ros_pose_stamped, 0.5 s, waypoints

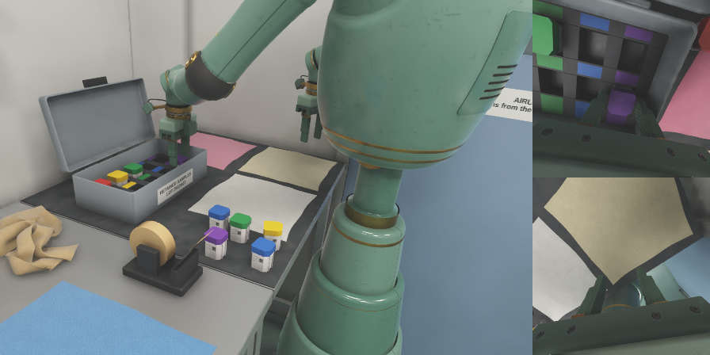R 264 -69 130, 0 0 -100, 0 -100 0, 49. L 474 237 53, 0 0 -100, 41 -91 0, 45. Base. Camera -351 743 455, 63 -66 -42, -69 -72 9
right_pose: {position: {x: 0.2635, y: -0.0685, z: 0.1301}, orientation: {x: -1.000, y: 0.000, z: 0.001, w: 0.001}}
right_gripper: {position: 0.0490}
left_pose: {position: {x: 0.4739, y: 0.2367, z: 0.0531}, orientation: {x: -0.978, y: -0.209, z: 0.001, w: 0.000}}
left_gripper: {position: 0.0450}
base: {forward: 0.0000, left: 0.0000, turn_left: 0.000}

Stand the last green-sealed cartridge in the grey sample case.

right_pose: {position: {x: 0.2634, y: -0.0684, z: 0.1302}, orientation: {x: -1.000, y: 0.000, z: 0.001, w: 0.002}}
left_pose: {position: {x: 0.4741, y: 0.2369, z: 0.0678}, orientation: {x: -0.978, y: -0.209, z: 0.001, w: 0.001}}
left_gripper: {position: 0.0411}
